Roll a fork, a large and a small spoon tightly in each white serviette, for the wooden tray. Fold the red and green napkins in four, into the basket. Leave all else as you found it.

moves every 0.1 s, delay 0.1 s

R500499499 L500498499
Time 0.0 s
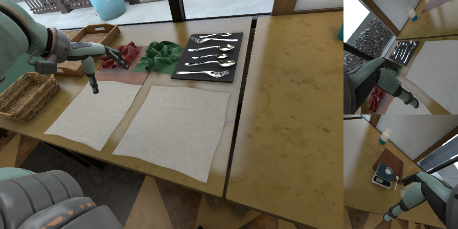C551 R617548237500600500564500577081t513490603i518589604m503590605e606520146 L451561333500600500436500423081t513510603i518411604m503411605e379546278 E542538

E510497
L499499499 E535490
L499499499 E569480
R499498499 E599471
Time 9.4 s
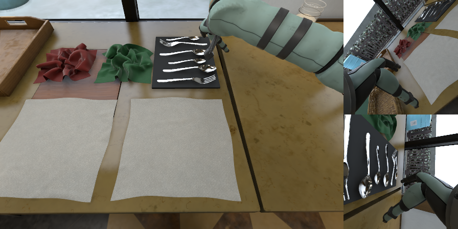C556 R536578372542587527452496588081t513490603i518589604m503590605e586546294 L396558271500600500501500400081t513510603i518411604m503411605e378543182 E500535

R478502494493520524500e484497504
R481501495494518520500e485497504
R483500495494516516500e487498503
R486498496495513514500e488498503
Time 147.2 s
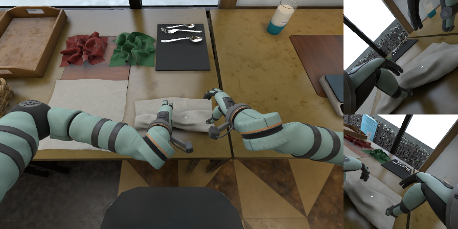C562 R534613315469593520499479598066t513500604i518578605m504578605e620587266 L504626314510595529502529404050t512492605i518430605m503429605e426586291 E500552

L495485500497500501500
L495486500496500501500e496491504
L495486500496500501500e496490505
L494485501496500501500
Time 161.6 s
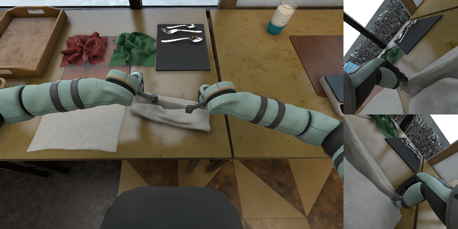C562 R533632332500600500498500600012t513525605i518548605m504551605e604589281 L478623338500600509502509400000t511466605i518461604m504459606e407575288 E500552

Rt500506500i500495500m500496500
Rt500506500i500495500m500495500
R500501499t500506500i500495499m500495500
Rt500506499i500494498m500495500
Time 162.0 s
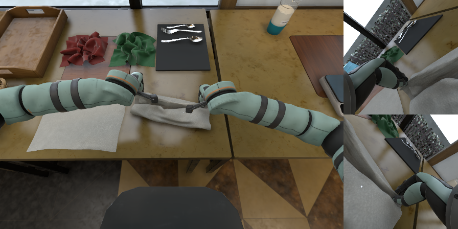C562 R533632332500600500498500600002t513530605i518543606m504545605e604589281 L478623338500600508502508400000t511466605i518461604m504459606e407575288 E500552

Rt500506500m500495500
Rt500502499m500495500
Rt501506498i499498499m500499499
R501502499t501512496i498494498m500497498
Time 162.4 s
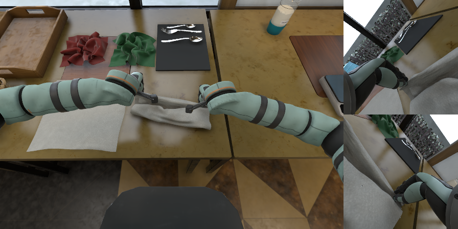C562 R533632332500600500498500600000t512531606i519542605m503541606e604589281 L478623338500600509502509400000t511466605i518461604m504459606e407575288 E500552

Rt502518494i498491496m500496497
Rt502518494i498490496
hold
hold
hold
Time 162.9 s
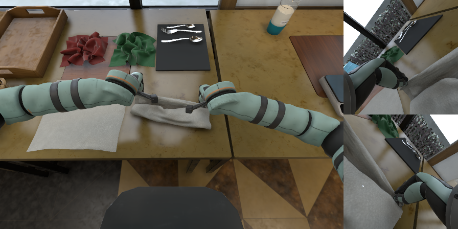C562 R533632332500600500498500600000t511532605i516542605m503541605e604589281 L478623338500600509502509400000t511466605i518461604m504459606e407575288 E500552

R501502499
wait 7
R501500501
R501497502
R501495503
R501493503
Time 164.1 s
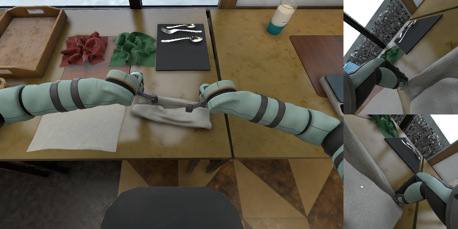C562 R533632333500600499498501600000t511532605i516542605m503541605e603589281 L478623338500600508502508400000t511466605i518461604m504459606e407575287 E500552

R500492502501500499500
R500493501
R500495501
hold
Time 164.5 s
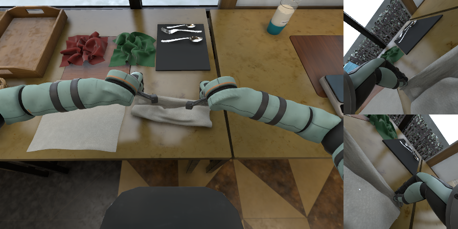C562 R533629334501600500498500600000t511532605i516542605m503541605e603588282 L478623338500600509502509400000t511466605i518461604m504459606e407575287 E500552

R500499499
hold
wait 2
R500496502
R501493504501500500500 L500498499499500500500
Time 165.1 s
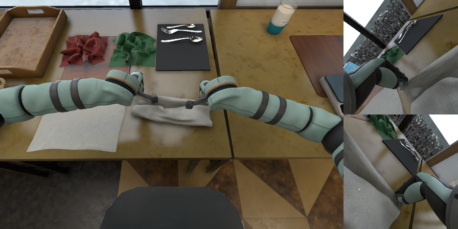C562 R533629335501600500498500600000t511532605i516542605m503541605e603588283 L478623338500600508502508400000t511466605i518461604m504459606e407575287 E500552

R501492505502500500500
R501492505502500501500 L500498500499500500500
R501491505502500501500 L501498500499500500500
R501491505502500500500 L501498499499500500500
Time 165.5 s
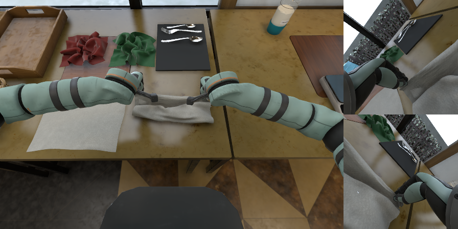C562 R534626337500600503498497600000t511532605i516542605m503541605e604586283 L478623338500600507502507400000t511466605i518461604m504459606e407574288 E500552

R501492505502500500500 L500498499499500500500
R501492505502500500500
R500492502502500500500 L500496499
R500491498503500500500 L500493497502499500500e500496502
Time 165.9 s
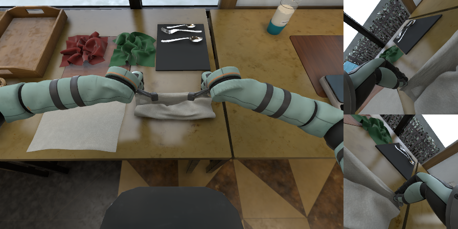C562 R534623340500600506498494600000t511532605i516542605m503541605e604585284 L478622338500600506502506400000t511466605i518461604m504459606e407574288 E500552

R500491497503500500500 L500492496503500500500
R500491497503500500500 L500492497503500500500
R500491497503500500500 L500492498503500500500
R500491497503500500500 L500492497503500500500
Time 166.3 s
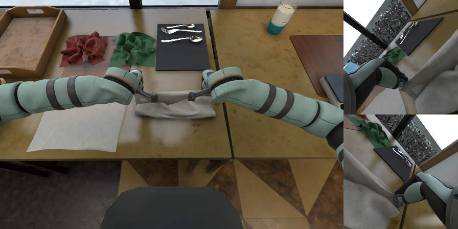C562 R534620339500599510498490599000t511532605i516542605m503541605e604585284 L478619337500599510502510401000t511466605i518461604m504459606e406573288 E500552

R500491497503500500500 L500492497503500500500
R500492497503500500500 L500493497503500500500
R500494498
hold
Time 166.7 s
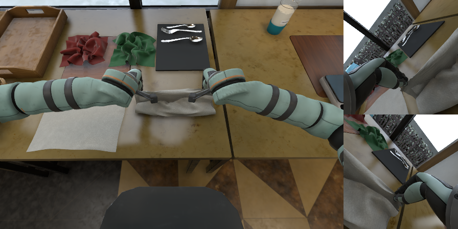C562 R534617338499599514498486599000t511532605i516542605m503541605e605585283 L478617336500599514502514401000t511466605i518461604m504459606e406572288 E500552

L500498499
hold
hold
R500497496501500500500 L500497497501500500500
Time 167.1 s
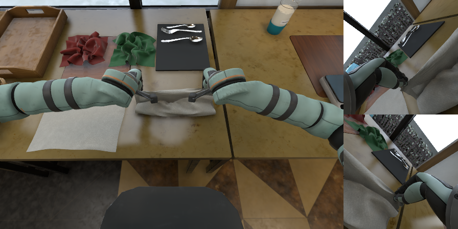C562 R534617338500599514498486599000t511532605i516542605m503541605e605585283 L478617336500599514502514401000t511466605i518461604m504459606e406572288 E500552

R500495494502500500500 L500495494502500500500
R500494494502501500500 L500494493502500500500
R500493493502500500500 L500494494502500500500
R500494493503500500500 L500494494502500500500
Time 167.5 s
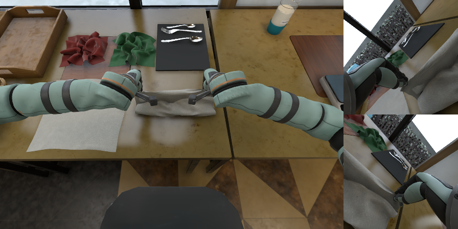C562 R534615336500599517498483599000t511532605i516542605m503541605e606585283 L478615334500599517502517401000t511466605i518461604m504459606e405573287 E500552

R500494494 L500494494503500500500
R500494494502500500500e502498501 L500494494
R500494494502500500500e502497500 L500495494502500501500
R500496496 L501496496
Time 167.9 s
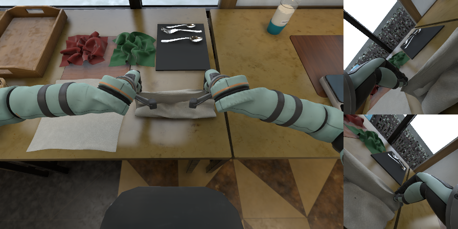C562 R534613334499598520498480598000t511532605i516542605m503541605e606585282 L478613332500598520502520402000t511466605i518461604m504459606e405573287 E500552

R500498498501500500500 L501497498501500500500
hold
hold
hold
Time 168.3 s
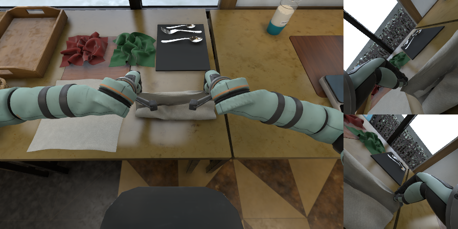C562 R534613334499598521498479598000t511532605i516542605m503541605e606586282 L478613332500598521502521402000t511466605i518461604m504459606e405573287 E500552

R500498499
hold
R500498498 L500499498
R500500494502500500500 L500500494502500500500
R500501489503500500500 L500500489503500500500
R500501486504500500500 L500501487504500500500
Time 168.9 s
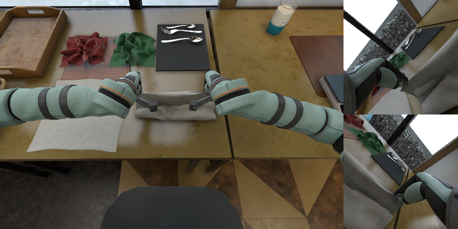C562 R534614332499597523498477597000t511532605i516542605m503541605e607587280 L478613331500597522502522403000t511466605i518461604m504459606e405575285 E500552

R500501486504500500500 L500501487504500500500
R500501487503500500500 L500501488504500500500
R500501487504500500500 L500502488504500500500t503483494e500505497
R500504487504500500500 L500503488504500500500
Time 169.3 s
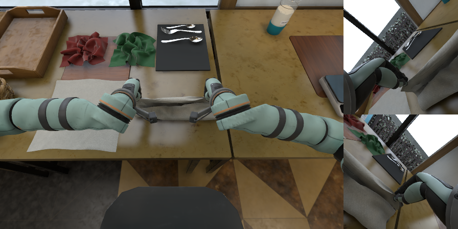C562 R534614327499596528498472596000t511532605i516542605m503541605e608590277 L478615326500596528502528404000t511466605i518461604m504459606e404578284 E500552

R500505488504500500500 L500505488503500500500
R500506488504500500500e502504494 L500506488503500500500
R500506488503500500500e502504495 L501506488504500500500
R500506488503500500500e501505493 L500506488504500500500
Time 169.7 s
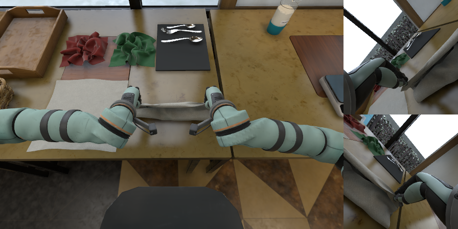C562 R534617322499594534498466594000t511532605i516542605m503541605e609592274 L478617321500594533502533406000t511466605i518461604m504459606e404582281 E500552

R500506488504500500500e501505492 L500506488504500500500
R500506490504500500500 L500507489503500500500
R500507491503500500500 L500507491503500500500
R500508492503500500500 L500508492503500501500
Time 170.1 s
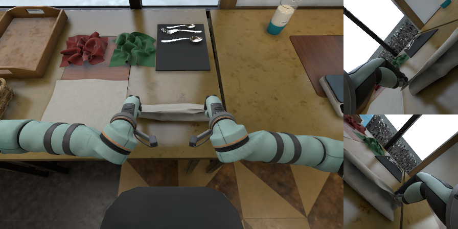C562 R534620318499592539498461592000t511532605i516542605m503541605e610595270 L478620317500592538502538408000t511466605i518461604m504459606e404586278 E500552

R500508492503500500500 L500507492503500500500
R500507491503500500500 L500507491503500500500
R500507491503500500500 L500507492503500500500e502505497
R500507492502500500500 L500507492503500500500e502504498
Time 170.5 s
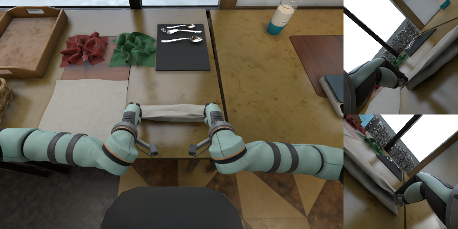C562 R534624315499590543498457590000t511532605i516542605m503541605e610597267 L478624313499591542502542409000t511466605i518461604m504459606e404589275 E500552

R500507493502500500500 L500507493
R500506494502500500500 L500507493501500500500
R500506494 L500506493502500500500
R500506493501500500500 L500506494
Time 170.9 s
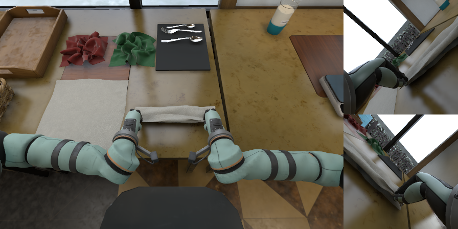C562 R534628312499589545499455589000t511532605i516542605m503541605e610598265 L478628311499589545502545411000t511466605i518461604m504459606e405591274 E500552

R500506493502500500500 L500506494501500500500
R500503496e500499501
L500500498
hold
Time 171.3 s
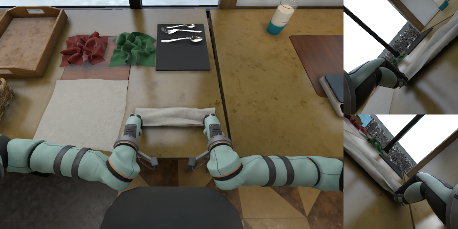C562 R534630310499588547498453588000t511532605i516542605m503541605e610599264 L478630309499589546502546411000t511466605i518461604m504459606e405593273 E500552

hold
hold
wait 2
L500498500
hold
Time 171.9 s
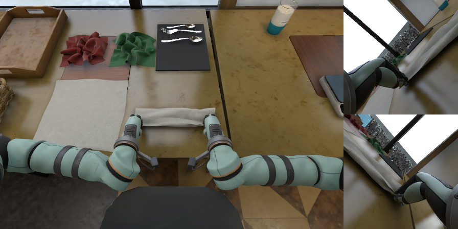C562 R535630310499588547499453588000t511532605i516542605m503541605e610599264 L479630309499589546502546411000t511466605i518461604m504459606e405593273 E500552

hold
hold
R500499499499500500500t503516494i501491496m501497498 L500499499499500500500t503485494i498506497m499505497
R500499499497500500500t502507497i501499499m501503500 L500500499498500500500t502494497i499499499m499499498
R500500498496500500500t501498499i501508500m501509500 L500500498497500500500t502504499i500490501m500492499
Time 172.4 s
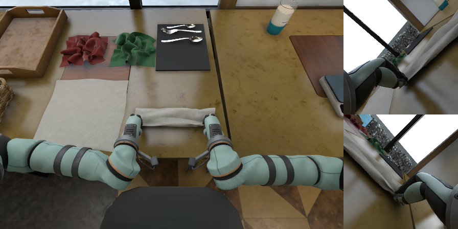C562 R535630310499589545499455589000t512532605i518542605m503542605e610599264 L479630309499589545502545411000t510465605i517460605m503458606e405593273 E500552

R500500498497500500500t501494499i500510500m500510500 L500499498497500500500t502508500i501488501m500490500
Rt501493500i500510500m500509501 L500499499498500500500t502510501i500488501m501491500
Rt500495500i500505500m500504500 L500499499t501506500i500494500m500495500
Li500498500
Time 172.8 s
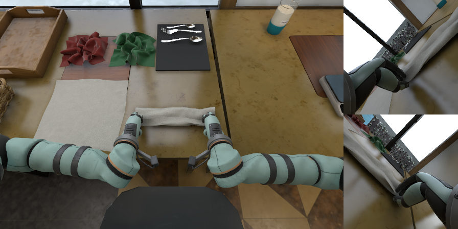C562 R535631310499590543499457590013t513527604i518553605m503552605e610599264 L479631309499591542502542409013t513473605i518448605m504448605e405592273 E500552

R500498499499500500500
R500498496 L500498496499500500500
R500498492498500500500 L500498492498500500500m500501500e500500500
R500498491497500500500 L500498491497500500500
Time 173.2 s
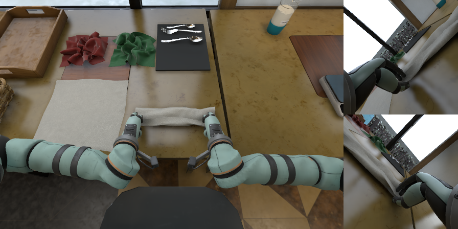C562 R535630308499591541499459591014t513526604i518553605m503552605e610599263 L478630307499591541502541409014t513473604i518448605m503447605e405593272 E500552

R500499491497500500500 L500498491497500500500
R500499491497500500500 L500498491497500500500
R500498491497500500500 L500499491497500500500
R500498491497500500500 L500499491497500500500
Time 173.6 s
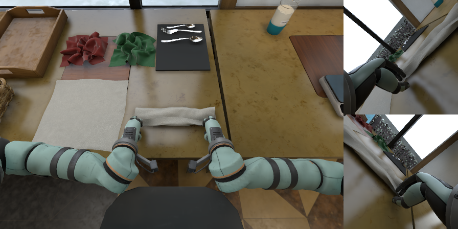C562 R535630304499593536499464593014t513526604i518553605m503552605e610600261 L479630304499593536502536407013t513473604i518448605m503448605e405594271 E500552

R500498492497500500500 L500498492497500500500
R500495494496500500500 L500495494496500500500
R500491497494500500500e498500503 L500491497494500500500
R500489498493500499500e497500504 L500489498493500500500
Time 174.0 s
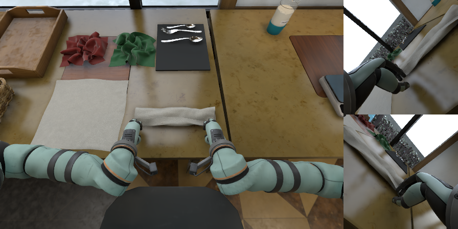C562 R535629302499595530499470595014t513526604i518553605m503552605e610601261 L479629301500595530502530405013t513473604i518448605m503448605e404595270 E500552

R500489499494500499500e496502503 L500489499494500500500
R500489501495500500500e496501504 L500489501495500500500
R499489504495500500500 L500489504495500500500
R500489507495500500500 L500489506495500500500
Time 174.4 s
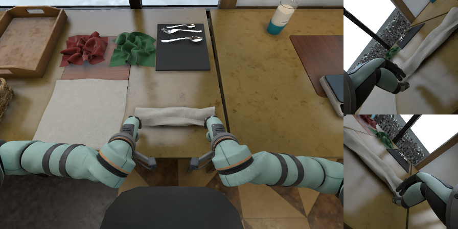C562 R535624302499598521498479598014t513526604i518553605m503552605e608602262 L479624302500598521502521402013t513473604i518448605m503448605e405594271 E500552

R500489507496500500500 L500490507496500500500e501493508
R500489506496500500500 L500489507496500500500e502492509
R500490506496500500500 L500489506496499500500e502494508
R500493504 L500493503e501497504
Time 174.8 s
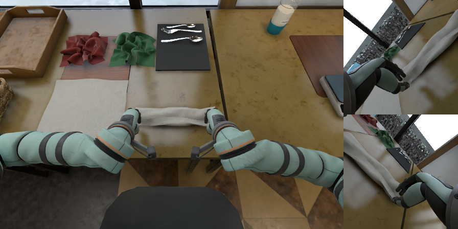C562 R535620305499599514498486599014t513526604i518553605m503552605e606601265 L478620305500599514502514401013t513473604i518448605m503448605e405591274 E500552

L500497500499500500500
L500498499
hold
R500498500499500500500t500497500i500503500m500504500 L499498500t500504500i500497500m500496500
R500495507497500500500t500491500i500509500m500509500 L494493504498500500500t500509500i500491500m500490500
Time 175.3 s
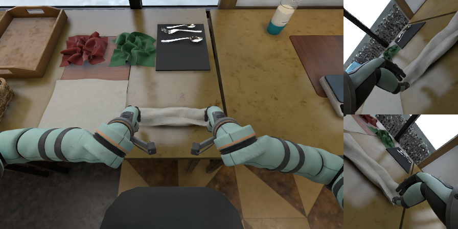C562 R535620306499599514498486599014t513526604i518553605m503552605e606601265 L478620305500599513502513401013t513474604i518448605m503448605e405591274 E500552

R500491515495500500500t500486500i500514500m500514500 L488486509495500500500t500510500i500490500m500490500
R499489519494500500500t500483500i500517500m500517500 L485483512494500500500
R499489519494500500500t500485500i500514500m500515500 L485483512494500500500
R500488519495500500500 L485484511494500500500
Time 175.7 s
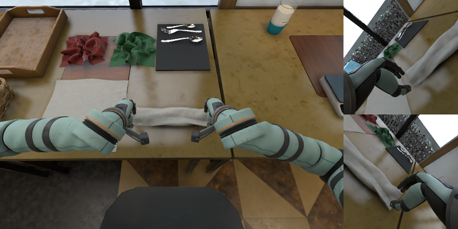C562 R534617313500600506498494600045t512511604i518568605m503568605e603599271 L473615309500600506502506400033t513483604i518438605m503438605e399582276 E500552

R500489520495500500500 L484484510495500500500
R499492525 L478484506497500500500
R499495531 L471485502
R498495534 L468485500
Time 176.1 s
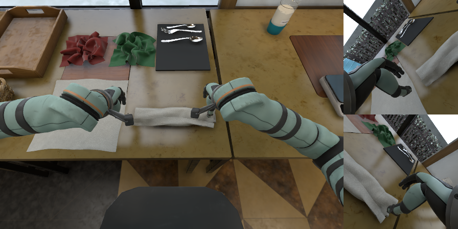C562 R534613323500600500498500600058t512504604i518574605m503575605e600595278 L464608312500600500502500400034t513484604i518437605m503438605e390573272 E500552

R498495534 L467485500
R499496534 L467486500
R499496534 L468486501
R499496535 L469486501
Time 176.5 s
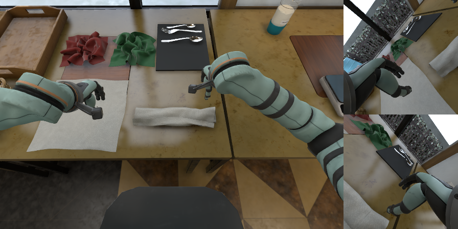C562 R533612339500600499498501600058t512504604i518574605m503575605e597591284 L450603313500600500502500400034t513484604i518437605m503438605e379560260 E500552

R499496535 L468486501
R499496534 L468486500
R499496534 L468486500
R499496535 L468485500
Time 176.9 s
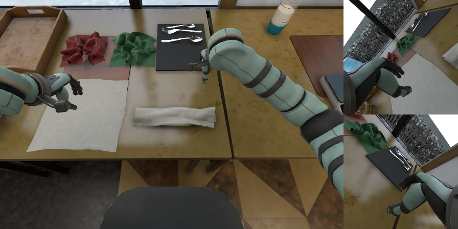C562 R532611354500600499498501600058t512504604i518574605m503575605e591586290 L436597313500600500502500400034t513484604i518437605m503438605e374543246 E500552

R500496535 L468485500
R500496534 L469485501
R500496532 L471486501
R500497519 L483491500
